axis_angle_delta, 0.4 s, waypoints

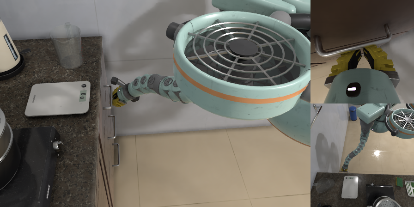R 717 63 42, 70 24 -67, 54 -79 29, 7. Camera -33 705 982, 45 -55 -70, -77 -64 1

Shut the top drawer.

position: -3.8 -3.7 0.6; rotation: -0.10 -0.95 0.30 0.2; gripper: 5.3
